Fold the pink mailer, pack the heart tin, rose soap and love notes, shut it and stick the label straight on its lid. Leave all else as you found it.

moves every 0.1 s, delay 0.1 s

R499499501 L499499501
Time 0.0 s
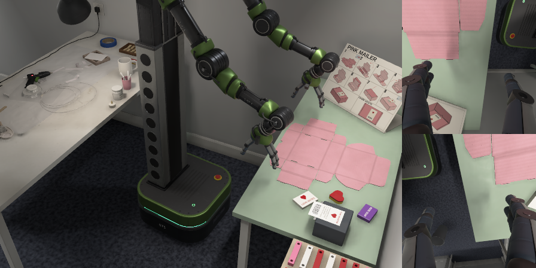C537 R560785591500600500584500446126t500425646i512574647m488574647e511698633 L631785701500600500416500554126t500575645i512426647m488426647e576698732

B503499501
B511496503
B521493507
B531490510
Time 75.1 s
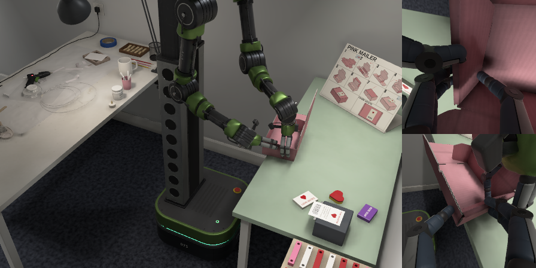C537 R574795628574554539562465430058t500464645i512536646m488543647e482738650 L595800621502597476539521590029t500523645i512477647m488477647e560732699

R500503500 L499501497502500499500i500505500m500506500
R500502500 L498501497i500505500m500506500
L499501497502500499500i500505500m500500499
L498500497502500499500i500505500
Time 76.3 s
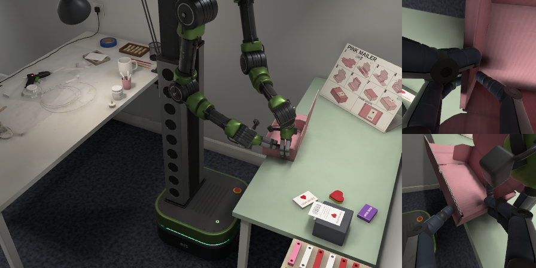C537 R574795628574555539562466429058t500464645i512535646m488542647e482738650 L594801618505598483539514591009t500517643i512491646m488490644e560729693

Lt500480491i500524488m500517492
Lm500517492
Li500524487
hold
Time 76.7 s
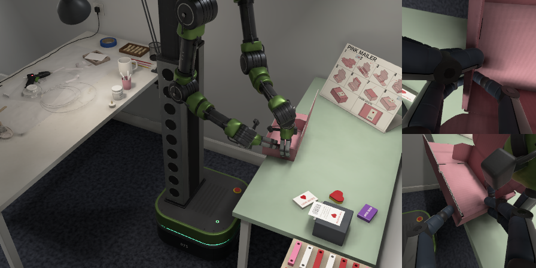C537 R574794628574555539562466430058t500464645i512535646m488542647e482738650 L594801618505598483539514591003t500513642i512493646m488492644e560729693

hold
R500506501
R500508501
R500509501
R499510500
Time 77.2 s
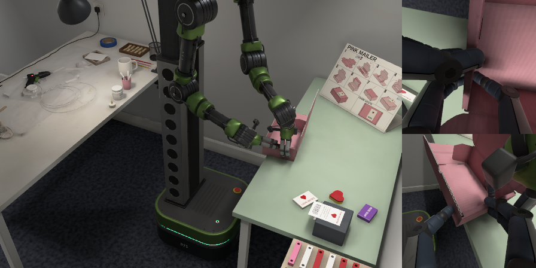C537 R574795628574554539562466430058t500464645i512535646m488542647e482738650 L594801618505598483539514591003t500513642i512494646m488493644e560729693

R500510500
R500510500
hold
Lm500518491
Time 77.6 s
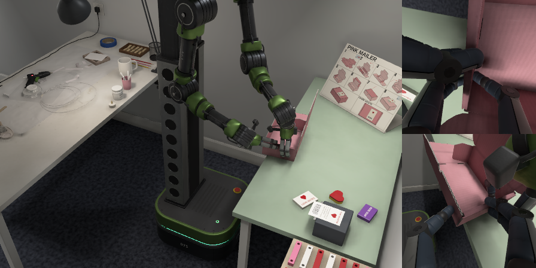C537 R574795628575554539562465430058t500464645i512536646m488543647e482738651 L593801618505598482539514591003t500513642i512493646m488492644e560729693

hold
hold
Lt500485493i500519490m500513493
Lt500491497i500514493m500509496
Lt500497500i500510496m500504498
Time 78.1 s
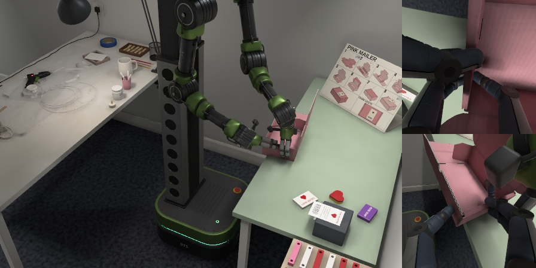C537 R574795628575553539562464430059t500464645i512536646m488543646e482738651 L593801618505598482539514591004t500514642i512493646m488493644e560729693

Lt500499501i500508497m500502499
Lt500500501i500506497m500501499
Lt500501501i500505498m500501500
Lt500502500m500500499
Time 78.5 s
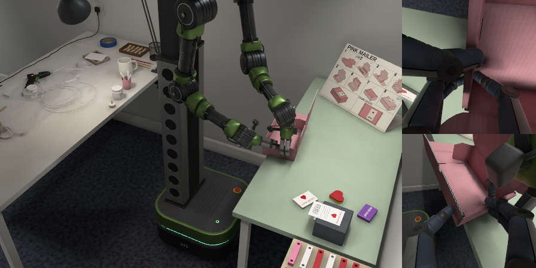C537 R574795628575554539562464430059t500464645i512536646m488543646e482738651 L593801618505598482539514591006t500516644i512493646m488491644e560729693

Lt500502500i500504498m500499500
Lt500502500
Lt500499500i500504499m500499501
hold
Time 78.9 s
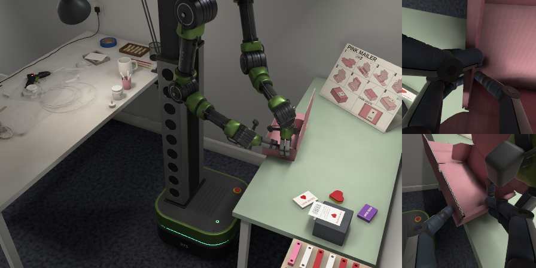C537 R574795628575554539562464430059t500464645i512537646m488544647e482738651 L593801618505598482539514591010t500518644i512492646m488490644e560729693

Li500504499
hold
hold
R498502500501500502500
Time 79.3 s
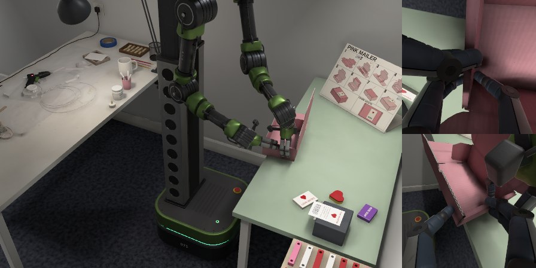C537 R574795628575554539562465430059t500464645i512537646m488544647e482738650 L593801618505598483539514591009t500517644i512492647m488489645e560729693

R497496499500500500500t500499500i500498500m500495500 Lt500492497i500510496m500506498
R494487498500500499500t500495501i500502501m500497500 Lt500482492i500518492m500514495
R492479496502501497500t500492500i500505500m500500499 Lt500473485i500526486m500521490
R491476493505503490500t500493500i500506500m500502500 L499499501m500518491
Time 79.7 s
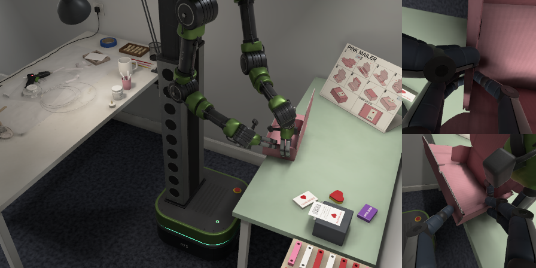C537 R573793628575553539562464430061t500462646i512538647m488541647e481738651 L594801618505598483539514591004t500514643i512494646m488493644e560729693

R491478491509506482500 L498499501500502500500i500525486m500518491
R493482490512508476500 L498499501500503500500
R494485490514509474500 L498499500500505500500
R496487491513509474500 L498500500500505499500
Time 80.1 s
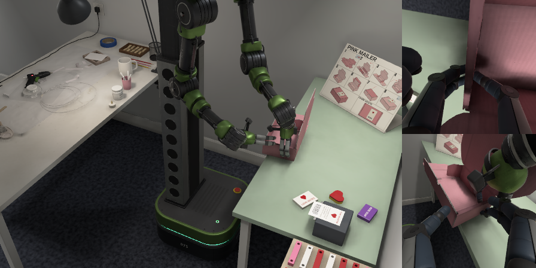C537 R571785624587533538549461422069t500456646i512542646m488543647e482737656 L593801618504598483541514590003t500514643i512494646m488493644e560729694

R497489492512509476500 L497500500500506499500
R498492495508506484500
L498499501500504500500
R499498500
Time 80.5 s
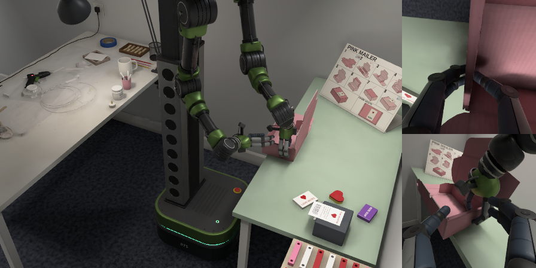C537 R570781621595505532532461414070t500456646i512542646m488543647e485737658 L592801618504598483546514588003t500514643i512494646m488493644e559730694

hold
R499500501500500500500
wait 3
L499499501
R500500503 L498498501
hold
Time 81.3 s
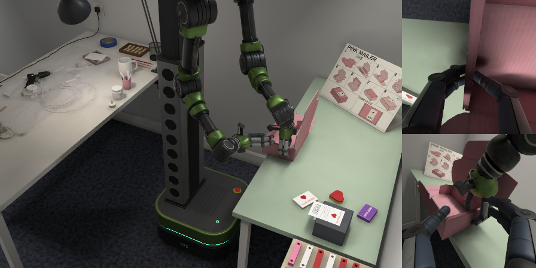C537 R570781621595504532531461413070t500456646i512542646m488543647e485737658 L592801618504598483548514587003t500514643i512494646m488493644e559730694

R500499503
hold
hold
hold
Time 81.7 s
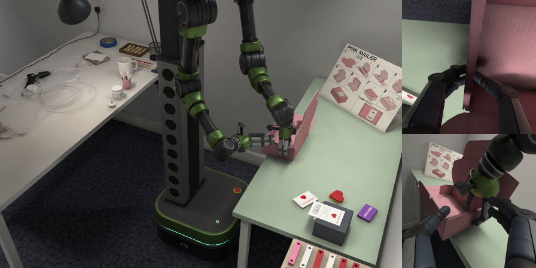C537 R570781622595505532531461413070t500456646i512542646m488543647e485737658 L592800618504598482548514587003t500514643i512494646m488493644e559730695

Rt500504500i500496500m500496500 Lt500480490i500519490m500514493
Rt500512500i500488500m500488500 Lt500493497i500507497m500505498
Rt500512500i500488500m500488500 Lt500501500i500499500m500499500
Rt500512500i500488500m500488500 Lt500502500i500498500m500498500
Rt500512500i500488500m500488500 Lt500502500i500497500m500497500
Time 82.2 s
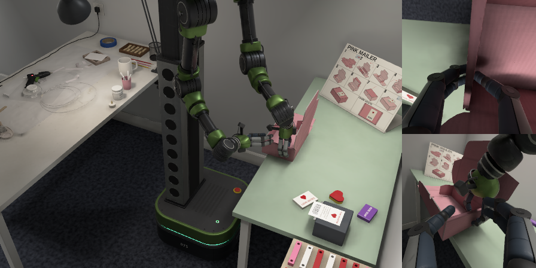C537 R570781622595505532531461413048t500467646i512532646m488532647e485737658 L592800618504598483548514587007t500516644i512493647m488492645e559730694

Rt500511500i500489500m500488500 Lt500503500i500496500m500496500
Rt500508498i500494499m500493499 Lt500514501i500481500m500485501
Rt500503500i500498500m500497500 Lt500522502i500474500m500476502
Rt500506498i500495499m500495499 Lt500527501i500471500m500471501
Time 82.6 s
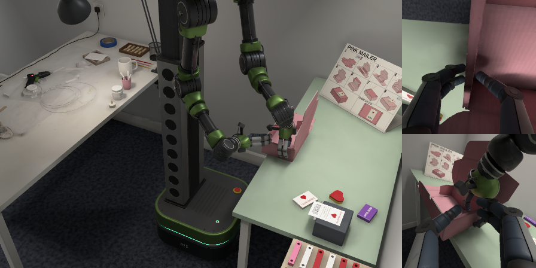C537 R570781622595505532531461413026t500478645i512521646m488521647e485737658 L592800618504598483548514587018t500522644i512486647m488486645e559730694

Rt500516494i500488496m500487496 Lt500526501i500472500m500471501
Rt500502500i500498500m500498500 Lt500516500
Rt500494503i500503502m500503502 Lt500506500
Rm500506502 Lm500496499
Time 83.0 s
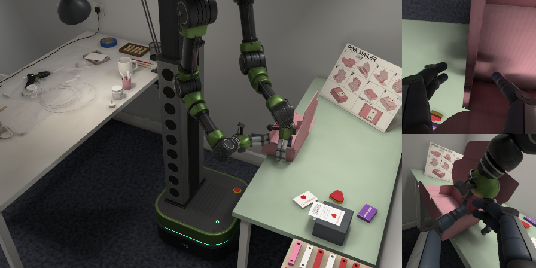C537 R570781622595505532531461413011t500487643i512515645m488514645e485737658 L592800618504598483548514587085t500553646i512451647m488451647e559730694

Lt500499500
Ri500501500
L499498502
hold
hold
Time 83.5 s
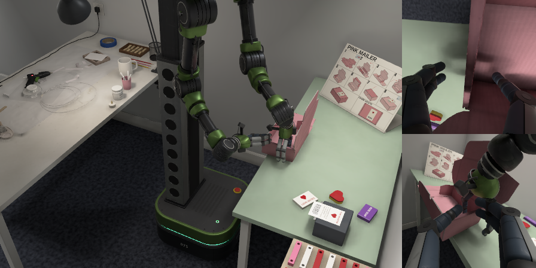C537 R570781622595505532531461413022t500480646i512519647m488519647e485737658 L592800618504598483548514587086t500552646i512449647m488449646e559730695

L500497501
L500493502
L500487503499500500500
L500479504497500502500
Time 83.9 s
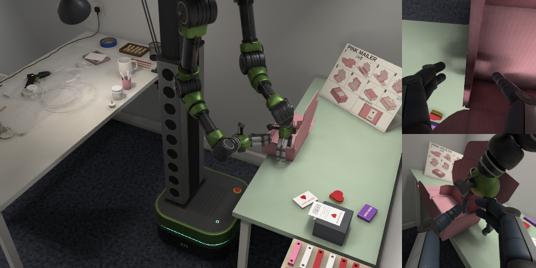C537 R570781622595505532531461413022t500480646i512519647m488519647e485737658 L592799618504598483548514587086t500552646i512449647m488449646e559730695

L501472504493500504500
L502466505490500506500
L504464507487499507500
L508474520486496510500
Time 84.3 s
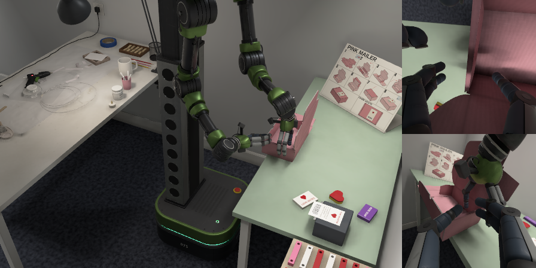C537 R570781622595504532531461413022t500480646i512519647m488519647e485737658 L592791619500597476547521586086t500552646i512449647m488449646e559732699

R501500502499499501500 L512487535485491512500
R509501505496497510500 L514496551485487515500
R519502509493494520500 L515498560484484517500
R530505515488494529500 L515497570483482518500
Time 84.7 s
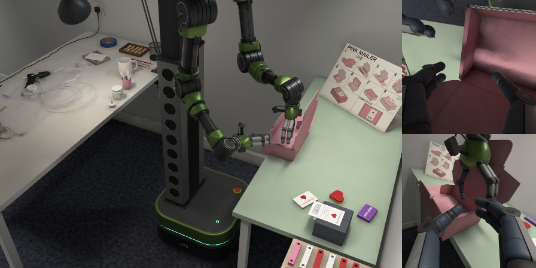C537 R571781622594507533533461414022t500480646i512519647m488519647e485737658 L596785628490591460536541584086t500552646i512449647m488449646e558737713

R536508520485495532500 L514496577482482518500
R537510525482498533500 L511493581481483517500
R535512526481499531500 L508490580480486514500
R533517521486496528500 L504487575482488509500
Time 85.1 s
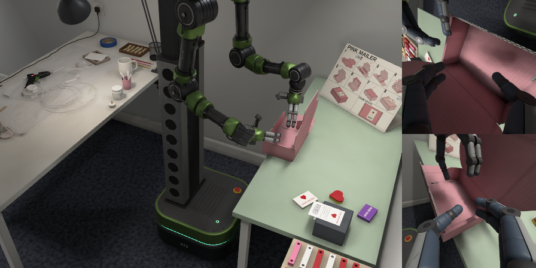C537 R580784627585540536550464421023t500480646i512519647m488519647e481738651 L600783648483580442511560579086t500552646i512449647m488449646e549740733

R532522515493493524500 L501486569485491505500
R530527511499493521500 L498489561489493504500
R525529512501495517500 L497495555492495505500
R516529516499500513500 L496510547489495509500
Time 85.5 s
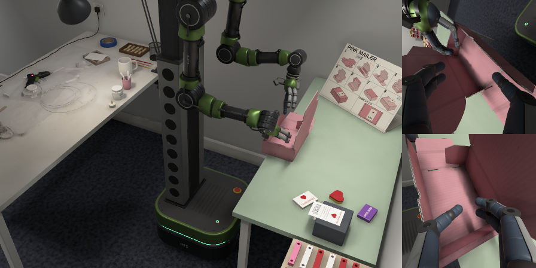C537 R593793634563571532566473430023t500480646i512519647m488519647e491740640 L602778676484562423493577564086t500552646i512449647m488449646e534739741

R507526518496503509500 L495524539484495512500
R500521514 L497534526477494513500
R499515507497502502500 L499535515475493511500
R499512502499501500500 L500526506481494507500
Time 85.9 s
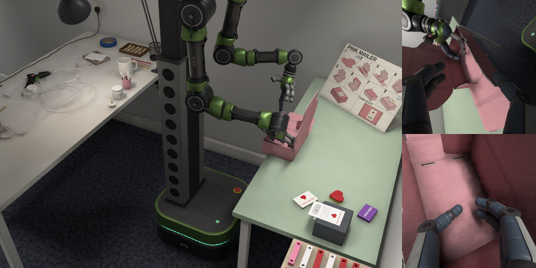C537 R597802639553579530569480430023t500480646i512519647m488519647e498740637 L601784690482546413479585549086t500552646i512449647m488449646e529738737

R500509500
Rt500499500 L500504500
R500508499
hold
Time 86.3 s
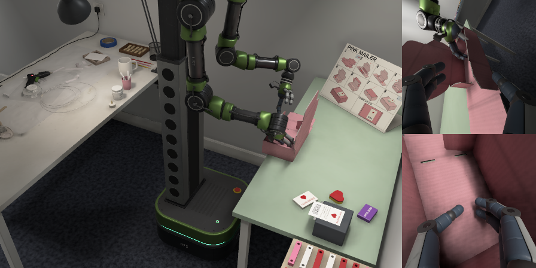C537 R596804640553579529568480430021t500482644i512519647m488519647e498740637 L601790691484529406471590532086t500552646i512449647m488449646e531738734

Rt500497502
Rt500496502
hold
Rt500495503
hold
L501501498500500501500
Rt500494503
L501501498
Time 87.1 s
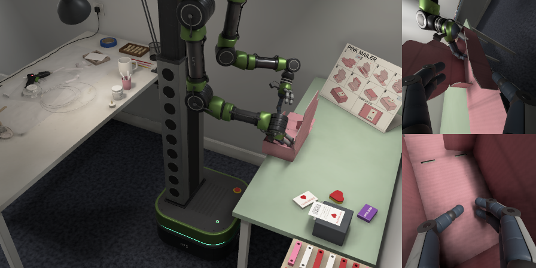C537 R596804640553579530568480430021t500482645i512519647m488519646e498740637 L601790691485530406471590533086t500552646i512449647m488449646e531738734

Rt500493503
hold
Rt500493503
hold
Rt500492503 L505500496501500499500
L515500490502499498500
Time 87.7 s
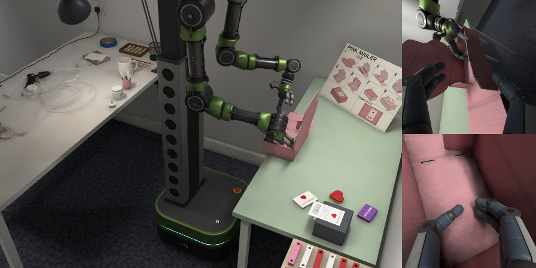C537 R597804640553579530568480430021t500481645i512519647m488519646e499740637 L601790691484529406471590533086t500552646i512449647m488449646e532738735

L525499479504499497500
Rt500492503 L529499468505500497500
L524498457505502497500
Rt500491503 L513496450504505498500
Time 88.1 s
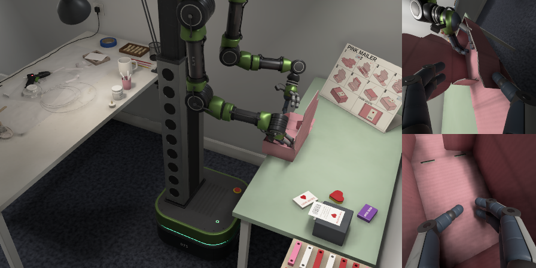C537 R597804640553579530568480430021t500481645i512519647m488519646e499740637 L609790683485534407473589537087t500553646i512449647m488449646e536739736

L497496449502508498500t500499500
L481497454501513499500t500498500
Rt500491503 L471500463501516499500
L470502475500517500500
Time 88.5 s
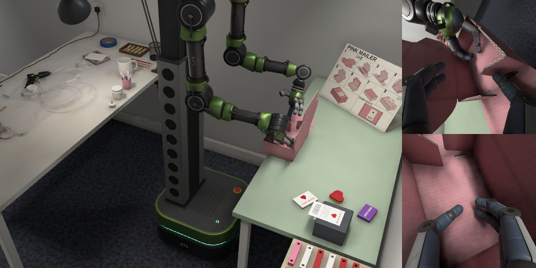C537 R597804640553579530568480430022t500481645i512519647m488519646e499740637 L607789667476537410480588542087t500553645i512449647m488449646e543740737

Rt500491503 L476503485500514500500
L486502493t500499500
Rt500490503 L498500499500501500500
L511498505500493501500
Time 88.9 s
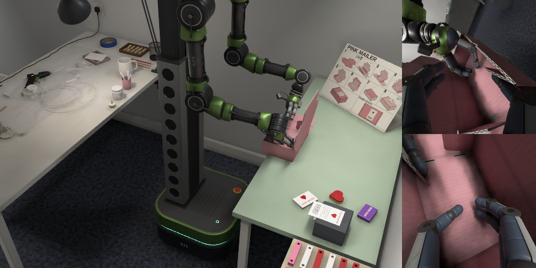C537 R597804640553579530568480430022t500480645i512519647m488519646e499740637 L599790662464538415487588545085t500551645i512449647m488449646e545740737

L523497515500486501500
L534498528499483501500
L533500541499483500500
L522503549498486500500t500501500
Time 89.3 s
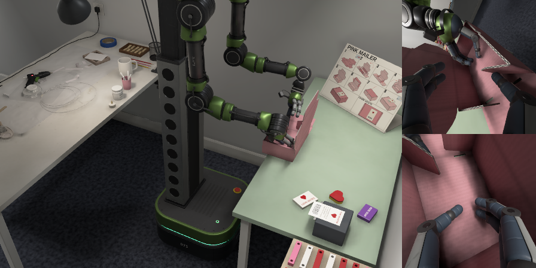C537 R597804640553579530568480430022t500480645i512519647m488519646e499740637 L606789666474537411480588543085t500551645i512449647m488449646e544740737

L505506550496486505500
L488509545493483514500
L478513540489478523500
Rt500490503 L473521536487473527500
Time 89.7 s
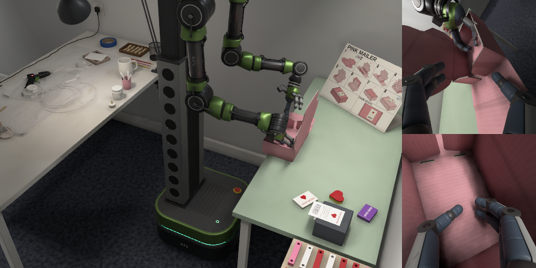C537 R597804640553579530568480430022t500480645i512519647m488519646e499740637 L609791684490531405464588532086t500552645i512449647m488449646e539739736

L472528533486469527500
L473534531485468525500
L474537529485467523500
L476539526486468522500
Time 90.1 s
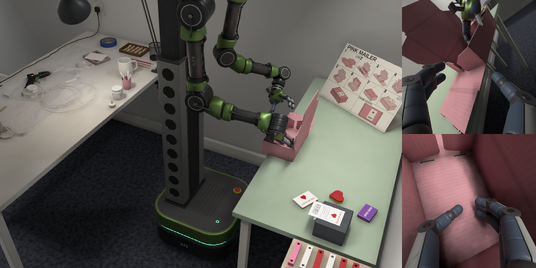C537 R597804640553579530568480430022t500480645i512519647m488519646e499740637 L602798694514517402436576504086t500552645i512449647m488449646e530738731

L480539521488468521500
L487539515489469520500
L498536509490471519500
L511530502491475518500
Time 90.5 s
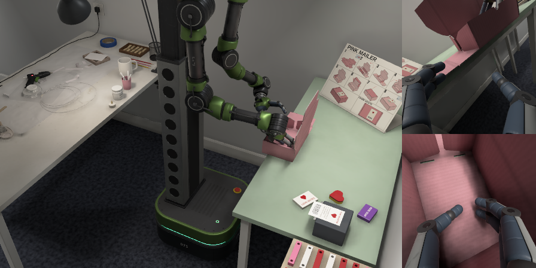C537 R597804640554579530568480430022t500480645i512519647m488519646e499740637 L595813703550509414425553461086t500552645i512449647m488449646e530738724

L517521499493482515500
L513511498496490509500
L507505499
Rt500489503
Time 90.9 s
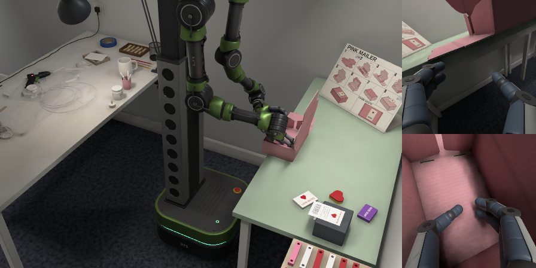C537 R597804640553579530568480430022t500480645i512519647m488519646e499740637 L600820703565512425427538443086t500552645i512449647m488449646e534738725

hold
hold
L505500498t500495500i500504500m500506500
L509500495
L512500493t500495500i500504500m500505500
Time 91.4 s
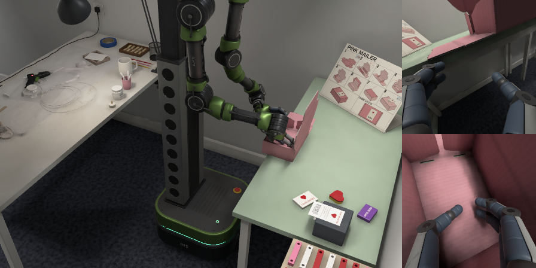C537 R597804640554579530568480430023t500480645i512519647m488519646e499740637 L600820703565512425427538443085t500552645i512449647m488449646e534738726

L512498493t500497500i500504500m500503500
L509488496501503496500t500493500i500504500m500505500
L506477498503507492500t500499500i500502500m500501500
L506469496504512486500
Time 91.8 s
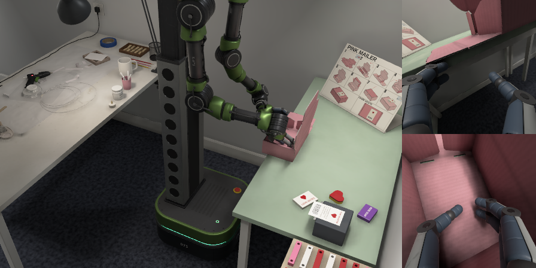C537 R597804640554579530568480430023t500480645i512519647m488519646e499740637 L604819701565512425427538443072t500545645i512455647m488456646e534739728

L508468492505517481500
L511469488506520477500m500496501
L512470485507523475500m500490502
L509471481507524476500m500494501
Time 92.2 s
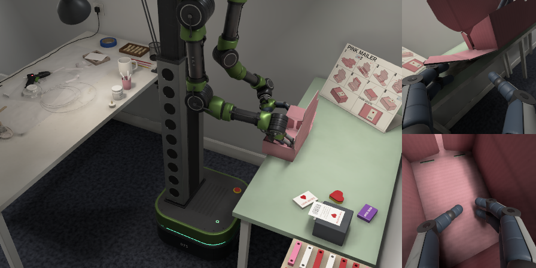C537 R597804640554579529568480430022t500480645i512519647m488519646e499740637 L605810700556506417427552455067t500545645i512456647m488465645e531738728

L505471480507524478500i500500499
L503473477508524480500
L502475474509524481500m500501500
L503479473510524481500i500498500
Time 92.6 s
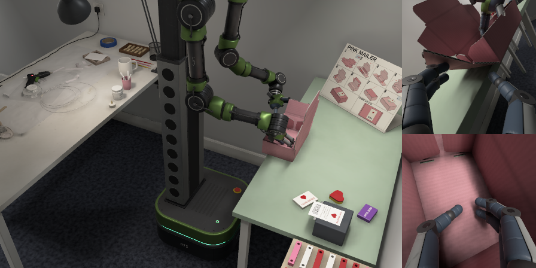C537 R597804640553579530568480430023t500480645i512519647m488519646e499740637 L607799692528501404437576482072t500545645i512457646m488455647e532738731

L504481475512523481500
L505483480515522481500
L505485483517521481500i500499501
L504487482519520481500i500499501
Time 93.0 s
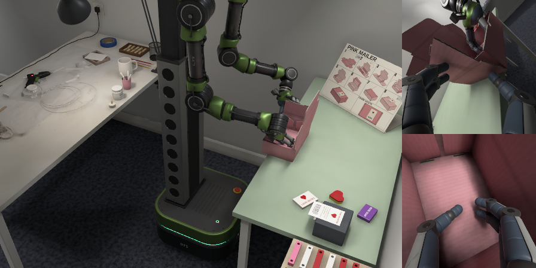C537 R597804640553579530568480430023t500480645i512519647m488519646e499740637 L608793684505509401452588506072t500545645i512456646m488456647e534739735

L503490479521518481500
L502495476523516481500
L501501474524514481500
L501507475525512481500
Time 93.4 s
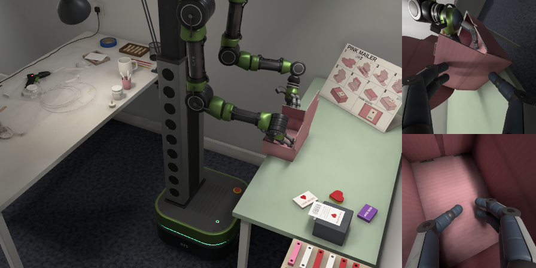C537 R597804640553579530568480430023t500480645i512519647m488519646e499740637 L608789677486536408480590538073t500545645i512455647m488456647e536739737

L500512478525511481500
L500516481525511482500
L501519484524510483500
L501514489517507488500i500501500
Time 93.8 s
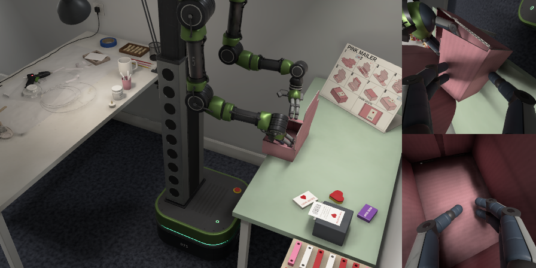C537 R597804640553579530568480430023t500480645i512519647m488519646e499740637 L608793670485564425507577564073t500545645i512455647m488456647e539739740

hold
L501503498503501498500
Li500501500
L500501500
